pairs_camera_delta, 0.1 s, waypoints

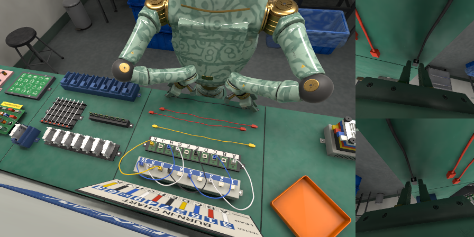R -50 -136 1015, -48 32 82, -24 85 -47, 20. L 386 -54 921, 64 49 59, 21 -85 49, 20. Base. Camera 818, -9 -51 -86

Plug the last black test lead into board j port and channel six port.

R: position x=+2 y=+3 z=+5 rotation rx=-0.1 ry=+0.0 rz=+0.0 | L: position x=+1 y=+3 z=+5 rotation rx=+0.0 ry=-0.1 rz=+0.1 | base forward=+0 left=+0 turn_left=+0.0
